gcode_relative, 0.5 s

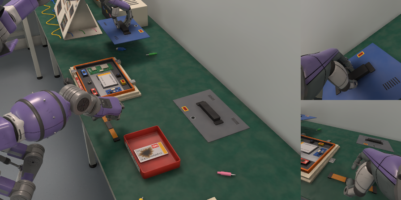R 530 -140 41, -15 40 -90, 94 35 0, 16, tips 17 25 107, 17 69 108, 6 44 74, -10 40 66. L 580 394 118, 0 0 -100, -94 -34 0, 21, tips 15 -27 124, 21 -63 126, 4 -63 125, -12 -63 121. Base. Camera 647 -1016 768, 3 80 -61, 100 -5 -2

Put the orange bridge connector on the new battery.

T1 G91 G1 X-0.2 Y-1.1 Z-15.5
T2 G91 G1 X0.0 Y0.0 Z0.0 A0.0 B0.0 C0.0 S6.1
